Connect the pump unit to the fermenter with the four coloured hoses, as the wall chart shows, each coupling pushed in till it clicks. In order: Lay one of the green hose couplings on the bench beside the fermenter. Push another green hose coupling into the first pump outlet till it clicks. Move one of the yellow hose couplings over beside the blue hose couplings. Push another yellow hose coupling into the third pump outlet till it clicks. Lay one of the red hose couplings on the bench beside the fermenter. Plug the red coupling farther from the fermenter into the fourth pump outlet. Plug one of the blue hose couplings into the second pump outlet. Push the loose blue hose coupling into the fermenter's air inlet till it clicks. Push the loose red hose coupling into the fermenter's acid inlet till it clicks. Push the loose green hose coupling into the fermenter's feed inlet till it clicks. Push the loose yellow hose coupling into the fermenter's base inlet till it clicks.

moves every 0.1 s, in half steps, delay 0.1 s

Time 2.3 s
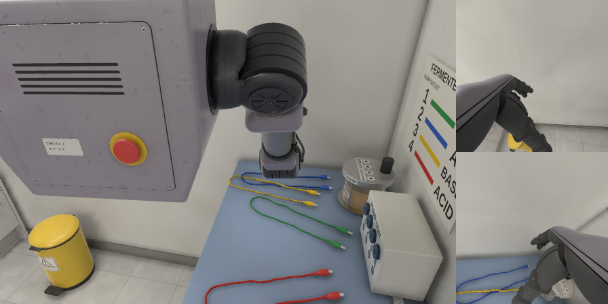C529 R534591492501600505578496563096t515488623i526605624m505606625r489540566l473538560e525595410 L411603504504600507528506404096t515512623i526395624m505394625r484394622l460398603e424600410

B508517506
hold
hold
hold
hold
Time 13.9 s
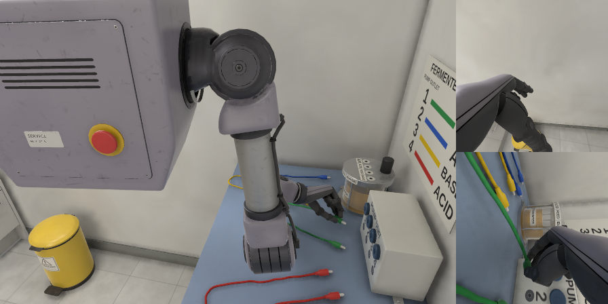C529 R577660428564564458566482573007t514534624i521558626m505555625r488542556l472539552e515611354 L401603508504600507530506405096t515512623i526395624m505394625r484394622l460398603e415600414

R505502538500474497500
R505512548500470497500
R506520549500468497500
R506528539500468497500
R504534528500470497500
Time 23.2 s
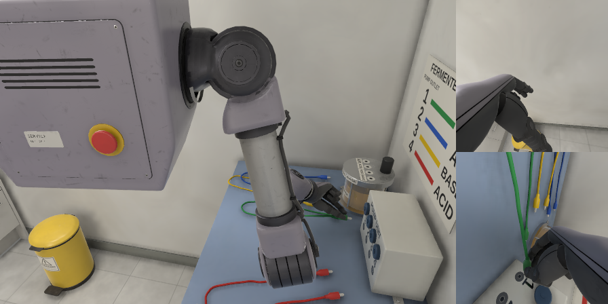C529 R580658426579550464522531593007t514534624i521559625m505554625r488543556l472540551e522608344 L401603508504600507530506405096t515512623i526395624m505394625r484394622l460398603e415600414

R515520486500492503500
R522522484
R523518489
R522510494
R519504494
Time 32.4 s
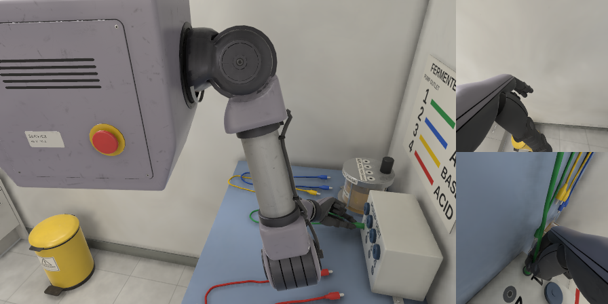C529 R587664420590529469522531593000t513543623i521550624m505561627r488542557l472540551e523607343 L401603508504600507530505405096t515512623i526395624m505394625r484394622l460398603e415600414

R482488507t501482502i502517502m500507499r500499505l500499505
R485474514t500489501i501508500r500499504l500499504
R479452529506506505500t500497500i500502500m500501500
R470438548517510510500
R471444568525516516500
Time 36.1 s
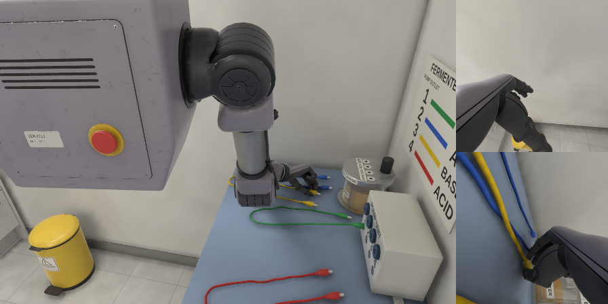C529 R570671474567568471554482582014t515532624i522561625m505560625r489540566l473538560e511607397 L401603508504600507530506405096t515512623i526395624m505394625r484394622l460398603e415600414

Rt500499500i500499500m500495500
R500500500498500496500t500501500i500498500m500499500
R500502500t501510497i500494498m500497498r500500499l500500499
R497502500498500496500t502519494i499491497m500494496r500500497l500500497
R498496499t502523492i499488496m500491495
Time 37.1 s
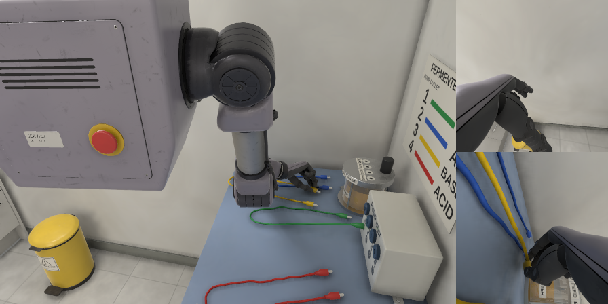C529 R570667474570564470553482583007t515535624i521559626m505555625r489540561l473538556e511607395 L401603508504600507530506405096t515512623i526395624m505394625r484394622l460398603e415600414

R500476500
R500492500r500501497l500501498
hold
hold
Rt503520492i499486494r500501499l500501498
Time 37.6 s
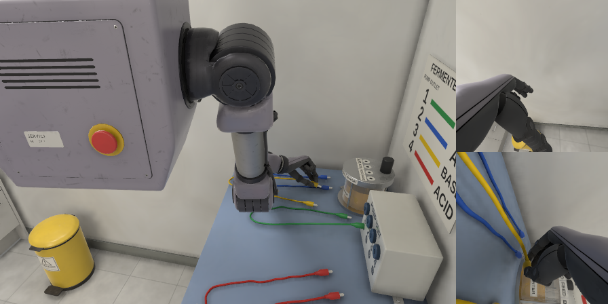C529 R570661474570564470553482583007t515535624i521559626m505555625r488541557l473539553e510608393 L401603508504600507530506405096t515512623i526395624m505394625r484394622l460398603e415600414

R502498501
R500492503500496500500
R502488511500490500500t503520493r500501499l500501499
R504496528500482500500
R509504546500474497500
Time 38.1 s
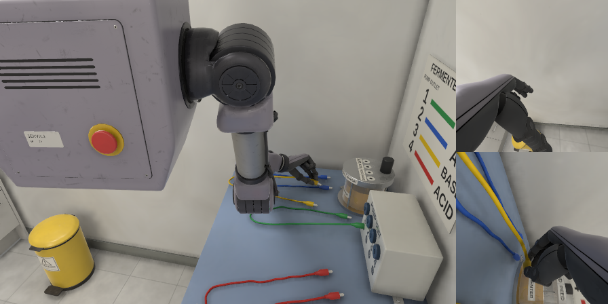C529 R570660475571564472550482585007t515535624i521559626m505555625r488542556l472540551e511608392 L401603508504600507530506405096t515512623i526395624m505394625r484394622l460398603e415600414

R510512554500470497500
R511520553500468497500
R509530541500470497500
R506536532501472498500
R503534517500478500500
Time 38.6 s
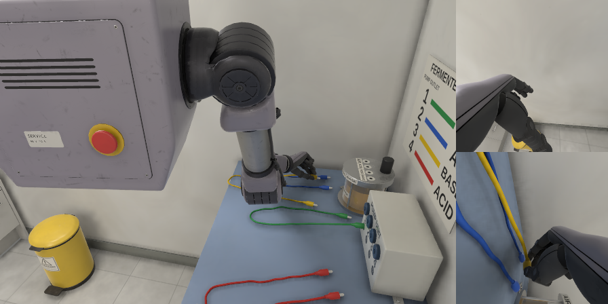C529 R573665490578562493523481595007t515535624i521559626m505555625r488543555l472540551e516606397 L401603508504600507530506405096t515512623i526395624m505394625r484394622l460398603e415600414

R502530504500484500500
R501522498500490500500
R501512498
R500506500
R500504500t503514495i499490496m500495497
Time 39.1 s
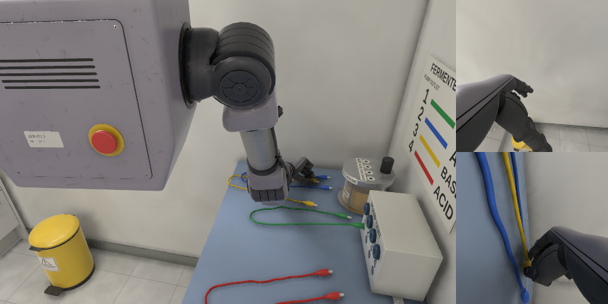C529 R573671491579561501513481597007t515535624i521559626m505555625r488543555l472540551e519605399 L401603508504600507530506405096t515512623i526395624m505394625r484394622l460398603e415600414

R498504499500500503500t501504499i500497499m500499499
R498502499501500506500t500499500i500501500m500501500
R500500500501500506500
R503500500499500504500i500501500m500501500
R503500500499500504500t500499500i500501500m500501500
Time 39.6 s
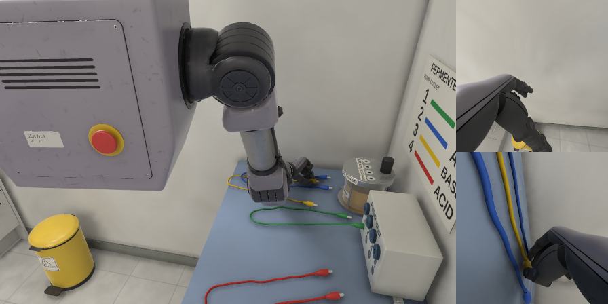C529 R573671491577564501514481597011t515533624i522561626m505556624r488543555l472540551e519605398 L401603508504600507530506405096t515512623i526395624m505394625r484394622l460398603e415600414

R500496500500500507500t500497500i500503500m500504500
R501488498500500510500t500493499i501507499m500509500r500499503l500499503
R503478500501500513500t500494500m500509501r500498506l501498505
R504466501501500516500t500497500i500504500m500507501r500498508l501498506
R502464501501500516500r500498506l500499505
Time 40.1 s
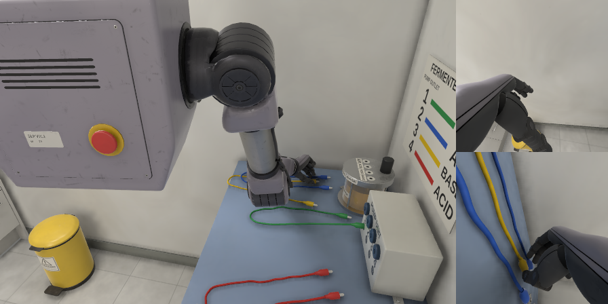C529 R574668491571571501516483597024t515527624i522567625m505565625r488541559l473539554e519606395 L401603508504600507530505405096t515512623i526395624m505394625r484394622l460398603e415600414

R500478500i500499500r500499505l500499504
Rr500500503
hold
R499500502500500500500
hold
hold
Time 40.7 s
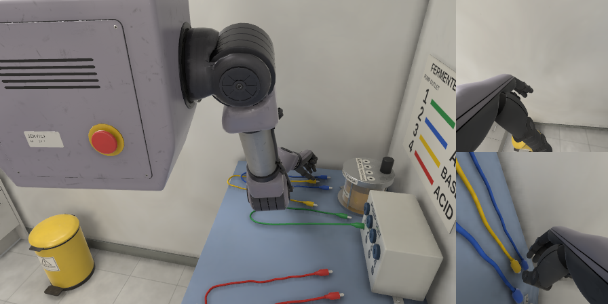C529 R574664491567574501516483597025t515527624i522567625m505567625r489540566l473537559e519607393 L401603508504600507530506405096t515512623i526395624m505394625r484394622l460398603e415600414

R500486497499502502500
R497472490500508503500
R488464469500514503500
R478462442502520504500
R473466426501524506500
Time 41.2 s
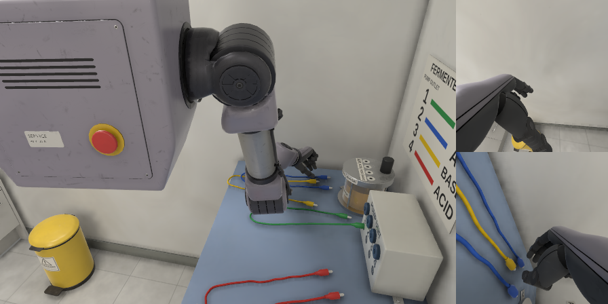C529 R572659488565576498522483596025t515527624i522567625m505567625r489540566l473537559e517608389 L401603508504600507530506405096t515512623i526395624m505394625r484394622l460398603e415600414

R470468419500526507500
R468468418501526506500
R471474417501526506500
R480494426501524506500
R490514443499520504500
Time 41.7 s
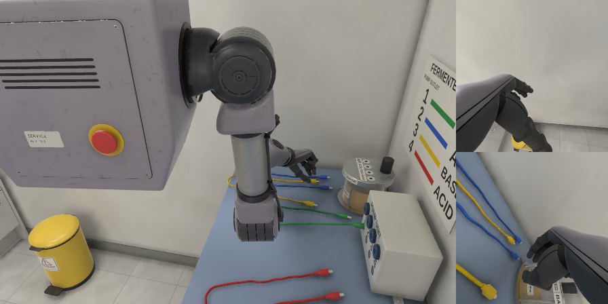C529 R564651466559580485544484589025t515527624i522567625m505567625r489540566l473537559e510612373 L401603508504600507530505405096t515512623i526395624m505394625r484394622l460398603e415600414

R498522469499512502500
R503522490
R504514498500502500500
hold
hold
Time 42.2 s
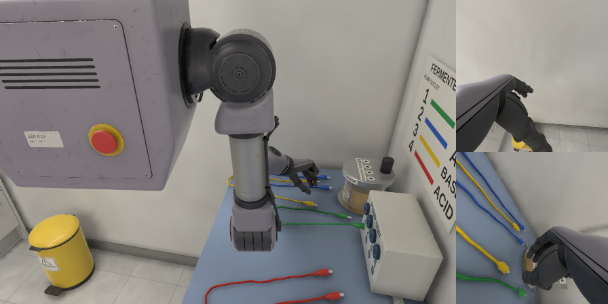C529 R563655458555581480552485584025t515527624i522567625m505567625r489540566l473537559e509613368 L401603508504600507530506405096t515512623i526395624m505394625r484394622l460398603e415600414

hold
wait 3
R500526503
R499548504498502499500
R500546503496502492500
R499534502495500486500
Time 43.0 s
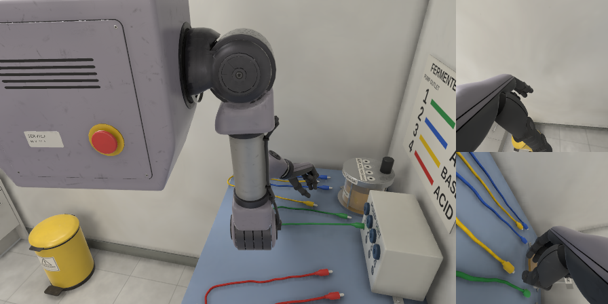C529 R564660458555581479553485583025t515527624i522567625m505567625r489540566l473537559e509613370 L401603508504600507530506405096t515512623i526395624m505394625r484394622l460398603e415600414

R497534500495498486500
R497536500494498488500
R499530502495500489500
R500524500498500493500
R500516500498500496500
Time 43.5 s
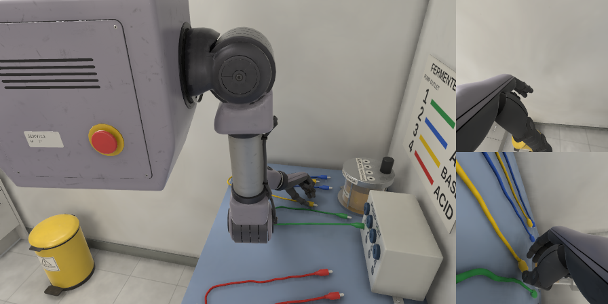C529 R563669459565572475551483584025t515527624i522567625m505567625r489540566l473537559e507612374 L401603508504600507530506405096t515512623i526395624m505394625r484394622l460398603e415600414

R500508500498500496500t500501500i500499500m500498500
R499504502498500496500t500504500i500495500m500495500
R498502499498500496500m500495500
R498502499498500496500t500504500i500495500m500495500
R500502500500500497500t500504500i500495500m500495500
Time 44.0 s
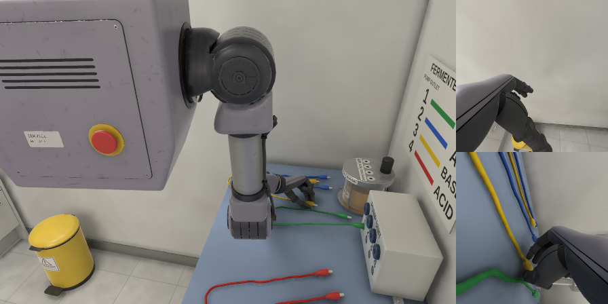C529 R563671459568569474550483585018t515529624i522563625m505563625r489540566l473537559e507612376 L401603508504600507530506405096t515512623i526395624m505394625r484394622l460398603e415600414

R500500500500500497500i500495500m500495500
R500500500498500496500t501504500i500495500m500495500
R500500500498500496500t501499500i500500499m500495500
R499500502498500496500t501501500i500498500m500499500
R500502500498500496500t501509497i500495498m500497498r500500499
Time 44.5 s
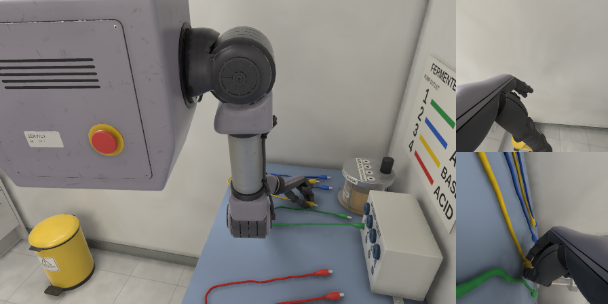C529 R563671459570566473550482585011t515532625i521559626m505556626r489540566l473537559e507612377 L401603508504600507530506405096t515512623i526395624m505394625r484394622l460398603e415600414

R500500500498500496500t501518494i499491497m500494496r500500497l500500498
R500496500t502523492i499488496m500491495
R499490502i499488496r500500497l500500497
R500478500t503520493r500500497
R500466500i499486495l500500498
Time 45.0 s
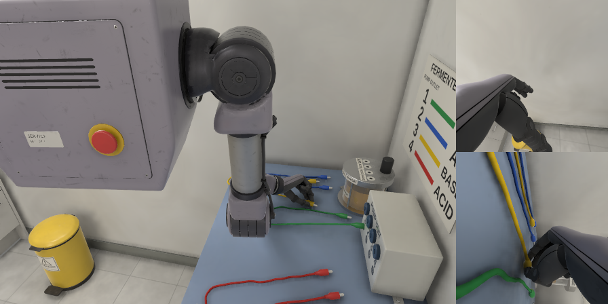C529 R563670459572564472549482585007t514535624i522559626m505555625r489540563l473537557e506612377 L401603508504600507530506405096t515512623i526395624m505394625r484394622l460398603e415600414

R500460500r500500497l500500498
R500462500
R500476500t503519493r500501497l500501498
hold
hold
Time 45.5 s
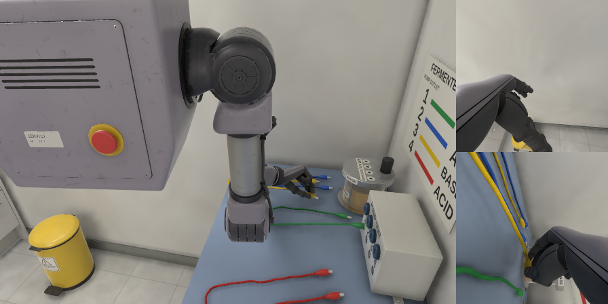C529 R563662459571564472549482585007t514535624i521559626m505555625r489540559l473537554e506612374 L401603508504600507530506405096t515512623i526395624m505394625r484394622l460398603e415600414

Rr500501498l500501498
hold
R501496498
R501486491497498500500
R504476478494496501500r500501500l500501499
R510472445486492502500
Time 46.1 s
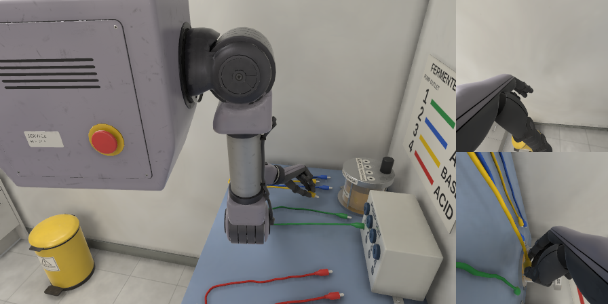C529 R563659458572564472548483586007t514535624i521559626m505555625r488542556l473539552e506612373 L401603508504600507530506405096t515512623i526395624m505394625r484394622l460398603e415600414

R514472416478488504500
R515480397475486504500
R516488393475486504500
R518494390473486503500
R518498390473486503500
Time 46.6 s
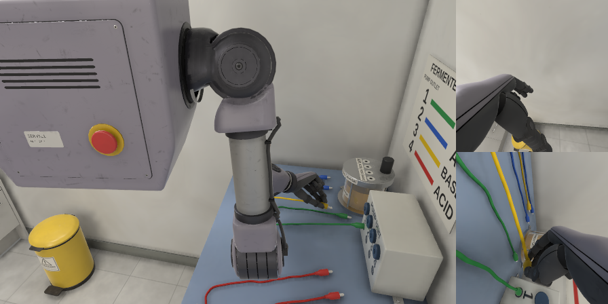C529 R567654433573560468538503593007t514535624i521559626m505555625r488543556l472540551e509611351 L401603508504600507530505405096t515512623i526395624m505394625r484394622l460398603e415600414

R516504390473486503500
R512508392473486503500
R507516401476488502500
R505520415480490503500
R511518444486494502500
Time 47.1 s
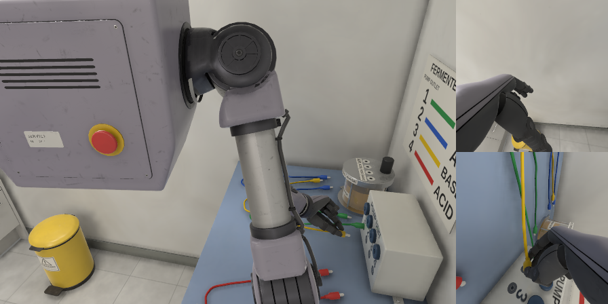C529 R571656404576554464525526593007t514535624i521559626m505555625r488543556l472540551e517601325 L401603508504600507530505405096t515512623i526395624m505394625r484394622l460398603e415600414

R516512475
R510506493497500500500t504519493i499485494m500493497
hold
hold
hold
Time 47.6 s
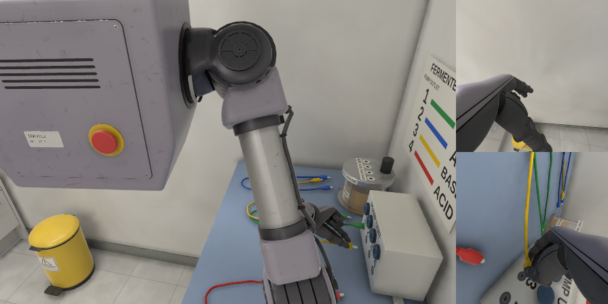C529 R573658399576553463523531592007t515535624i521559626m505554625r488543556l472540551e521597320 L401603508504600507530506405096t515512623i526395624m505394625r484394622l460398603e415600414

R502500501
hold
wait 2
R506508495499494494500
R514516491499490492500
R519520487499494494500
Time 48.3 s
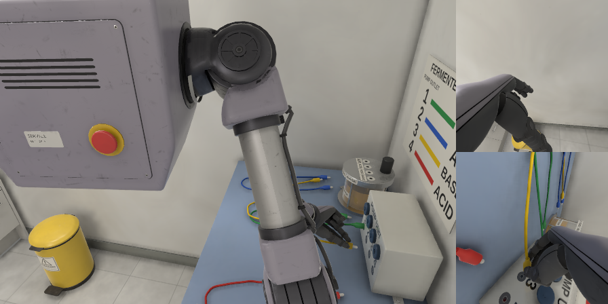C529 R574659399578552464522531593007t515535624i521559626m505554625r488543556l472540551e521597319 L401603508504600507530506405096t515512623i526395624m505394625r484394622l460398603e415600414

R521516488
R521510491
R520504493
R518500496t502519493m500495498
R514500498
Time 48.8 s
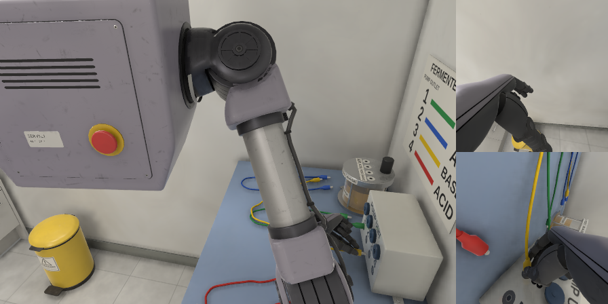C529 R579662396580550466521531593007t515535624i521559626m505554625r488543556l472540551e526595318 L401603508504600507530505405096t515512623i526395624m505394625r484394622l460398603e415600414

R511500498
R510500497
R511498495
R514498495
R512500494
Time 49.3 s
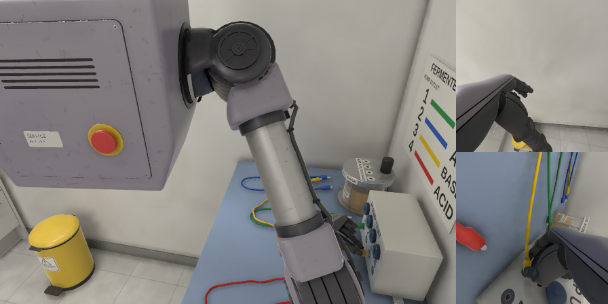C529 R582662396580550466520530593007t515535624i521559626m505554625r488543556l472540551e530594318 L400603508504600507530506405096t515512623i526395624m505394625r484394622l460398603e415600414

hold
R509500494
hold
Rt502521492i499482493m500492496
R513500492t502523491i498481492
R517502490t502524490m500491495
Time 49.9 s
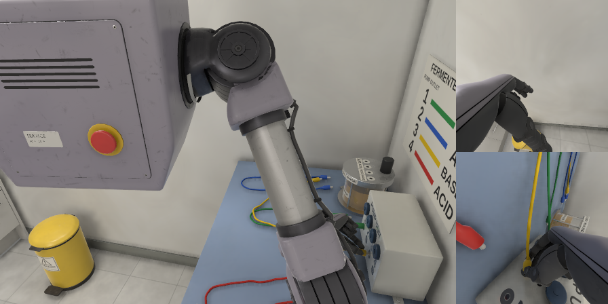C529 R582662396580550466520530593006t515535624i522559626m505554625r488543556l472540551e530593318 L400603508503600507530506405096t515512623i526395624m505394625r484394622l460398603e415600414

R519500487t503524490
R515500486
hold
hold
hold
R506500495t503525490i498479491m500489495
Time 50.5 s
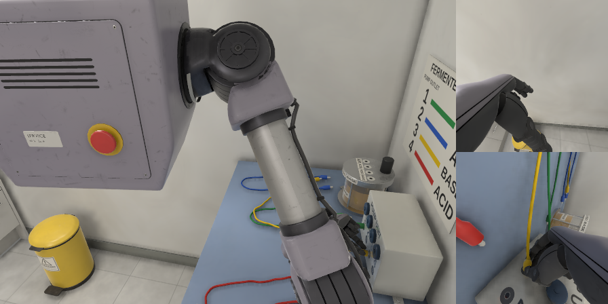C529 R583662395580551467520530593006t514536623i522559626m505555625r488543556l472540551e532592318 L400603508503600507530506405096t515512623i526395624m505394625r484394622l460398603e415600414

R500500500t502519493i499484494m500492496
R499500502498500496500t501507498i500494498m500497498
R497502500499498494500t501500500i500501500m500501500
R498502499498498493500t500499500
R496502499498498493500i500501500m500502500
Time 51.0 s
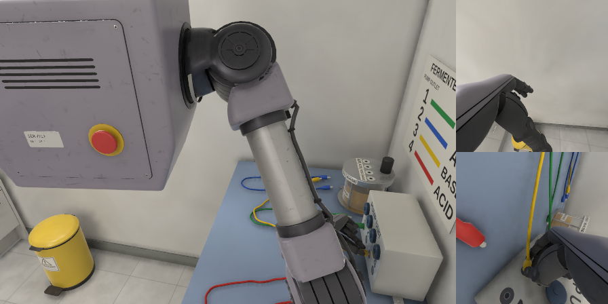C529 R583662395581548467520530593009t514534624i522561626m505555625r488543556l472540551e530594318 L401603508504600507530506405096t515512623i526395624m505394625r484394622l460398603e416600414

R490506500498498489500t500499500m500502500
R483510500496498485500t500497500i500502500m500504500
R478512499496498485500t501495500i500504499m500507500r500499503l500499502
R478510499497498488500t501501501i500495499m500498500r500497510l501498509
R487506498497498490500t501504500i499493499m500500501
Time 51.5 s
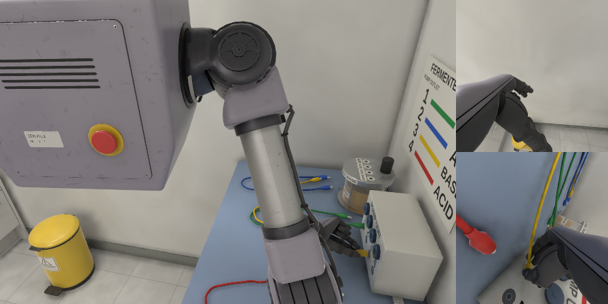C529 R579664395587537467522530593017t515531624i522564626m505561625r488542558l472539552e523597320 L401603508504600507530506405096t515512623i526395624m505394625r484394622l460398603e415600414

R496504499499498494500i499494499m500501500
R500502500500498497500t500505500i499495500
R498500499500498497500i500499500
R498500499498498496500t500503500i500501500
R500502500498498496500t500504500
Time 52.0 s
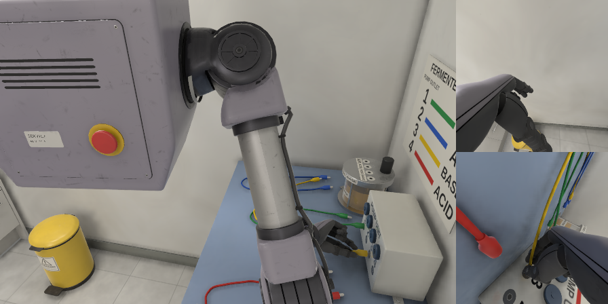C529 R578664395589532468522530593007t515537624i521557626m505562625r489540566l473538560e520598321 L401603508504600507530506405096t515512623i526395624m505394625r484394622l460398603e415600414

Rt500504500
R501500498500500497500t500504500
R504496498500500497500t500504500
R507494500t500502500
R514494498t501509497i500495499m500496499r500500499l500500499
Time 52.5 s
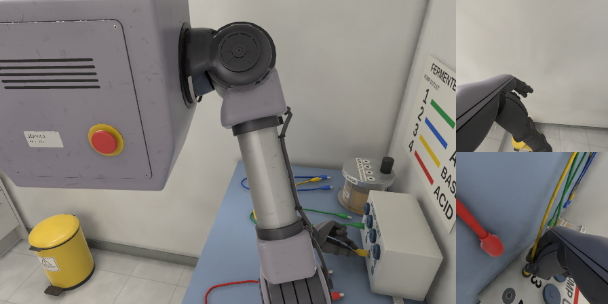C529 R579664395590530469522531593003t515542625i521559625m505562625r489540566l473538560e520598321 L401603508504600507530506405096t515512623i526395624m505394625r484394622l460398603e415600414

R518496496t501514494i499492497m500493497r500500497l500500497
R520498493
R527500490t501513495m500492497r500500497
R531500488t501513495i499492498m500491497r500500497l500500498
R535498486t500511496i499493498m500492497l500500498
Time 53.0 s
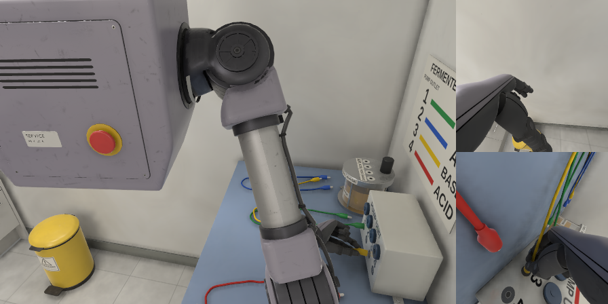C529 R580664395590530469521530593001t516545623i521558625m505563625r489540563l473538557e523597320 L400603508503600507530506405096t515512623i526395624m505394625r484394622l460398603e415600414

R533496485t499505498i500496499m500494498r500501498l500500498
Rt499504499i500497499m500495499l500501499
Rr500501501l500501500
Rl500500501
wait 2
R532496484
R531496481
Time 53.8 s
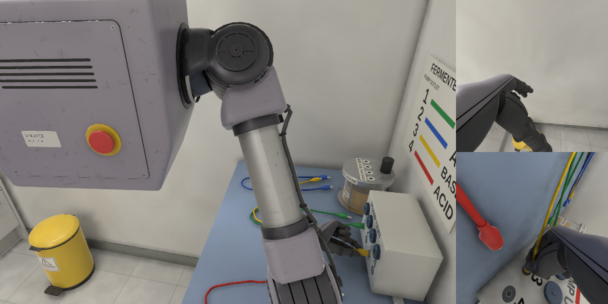C529 R581663394590531470521530593001t517545623i521558625m505564625r489541561l473538556e524596320 L399603508503600507530506405096t515512623i526395624m505394625r484394622l460398603e415600414

R530496480
R530496480
R525494483t499505498m500493498r500499501l500500501
Rt499506498i500495499
R523494485t499507497m500491497r500499500
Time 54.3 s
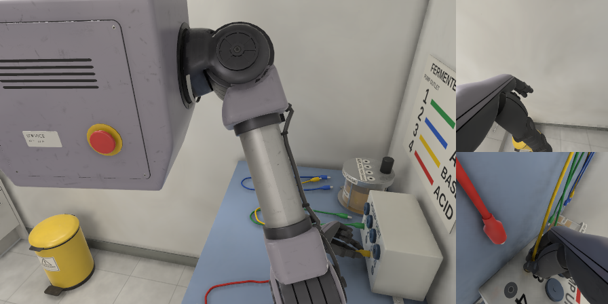C529 R581663393590531470521530593002t517545623i521559625m505566626r489541562l473538556e525595318 L400603508503600507530506405096t515512623i526395624m505394625r484394622l460398603e415600414

Rt499507497i499493498r500501499l500500499
Rt500508497m500490497
Rt500509496i499492497m500489496r500501499
R522496486
R513498492t500511495i499491497m500488496r500500499l500501499
R504500498t500512495m500487496
R499502502t500513494i499490497m500487495r500500499l500501499
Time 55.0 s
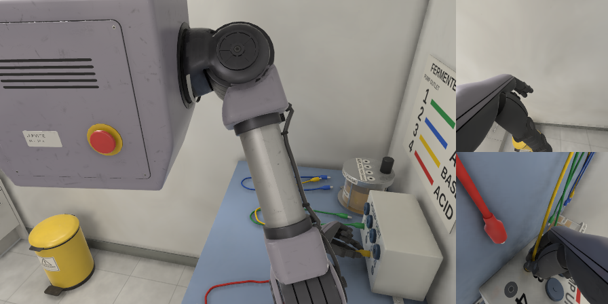C529 R581663393590531470521530593001t517546623i521559625m505566626r488541561l473538555e524596318 L400603508503600507530506405096t515512623i526395624m505394625r484394622l460398603e415600414

R496502502t501515494m500487495r500500499l500500499
R493502502
R490502503t501518492i499490496m500486494r500501499l500500499
hold
Rt502519491i499491497r500501498
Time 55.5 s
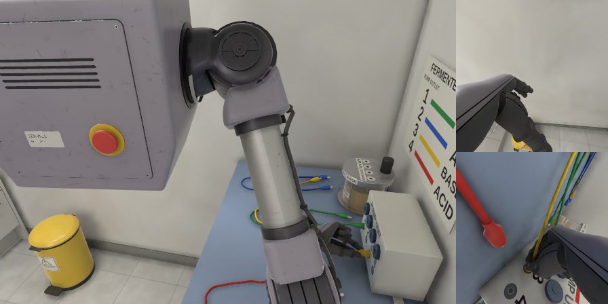C529 R581664393590530469522531593000t516546623i521555624m505565626r488541559l473539554e522597320 L401603508504600507530506405096t515512623i526395624m505394625r484394622l460398603e416600414

Rt503520490i499492497m500485494l500501499
Rt503521489
Ri499492496m500484493
R492500501t502512494i500497498m500488495r500499502l500499501
R490500503t501495499i501506500m500496497r500499505l500499504
R490498503t500483501i501512501m500502499r500499505l500499505
R489496505t500480502i501514502r500499506l500499505
R488486506m500504501l500499504
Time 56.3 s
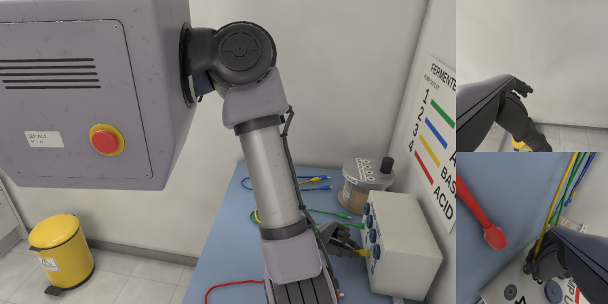C529 R580664394590530469522531593005t516541622i521558624m505563625r488541562l473539556e521597320 L401603508504600507530506405096t515512623i526395624m505394625r484394622l460398603e415600414

R485472511502500501500t500493501i500503501r500499503
R472456512511496513500t500499500
R457448508522492524500i500499500
R449462488530490534500
R441478469537488541500
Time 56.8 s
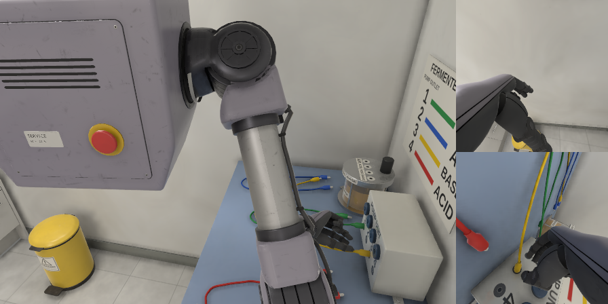C529 R573655396588540474517525595026t515526624i522567626m505567626r489540566l473538560e519594314 L401603508504600507530506405096t515512623i526395624m505394625r484394622l460398603e415600414

R439492458540486544500
R443504456541486545500
R457520461538486540500
R472532470530488534500
R490536483518494523500
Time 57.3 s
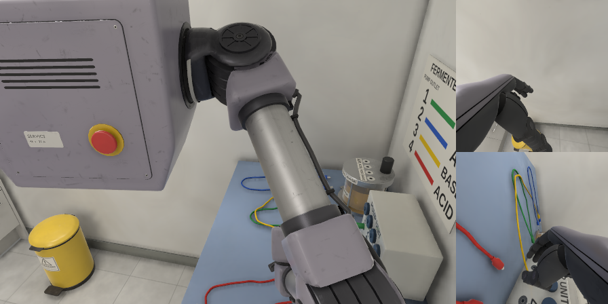C529 R557655388567575504501493600025t515527624i522567626m505567626r489540566l473538560e530572297 L401603508504600507530505405096t515512623i526395624m505394625r484394622l460398603e415600414

R502530494508498513500
R503518500
hold
hold
hold
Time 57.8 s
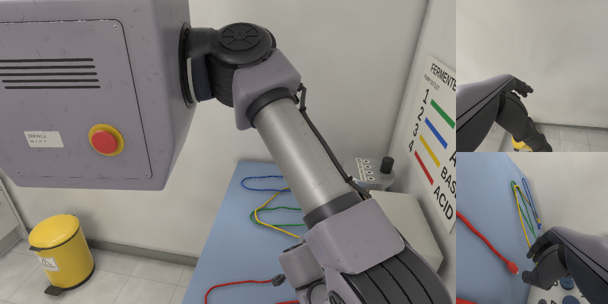C529 R556661386557581513500485599025t515527624i522567626m505567626r489540566l473538560e537569299 L401603508504600507530506405096t515512623i526395624m505394625r484394622l460398603e415600414

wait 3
R502512501501502491500
R502524501502506484500
R497534500502506484500
R497536500502502487500
R500530500501500488500
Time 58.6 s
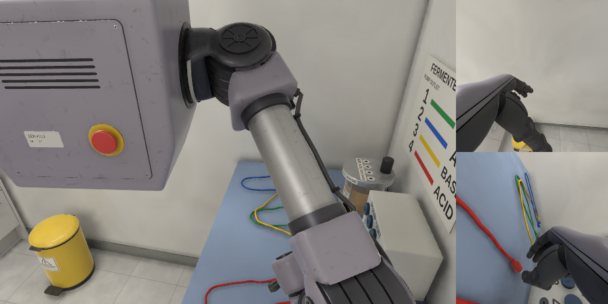C529 R556666386565575512501484599025t515527624i522567626m505567626r489540566l473538560e530575300 L401603508504600507530506405096t515512623i526395624m505394625r484394622l460398603e415600414

R500524500501500491500
R497516500501500496500
R497508500501500496500t500502500i500498500m500498500
R498504499501500496500t500505500i499494500m500495500
R500502500501500496500m500494500
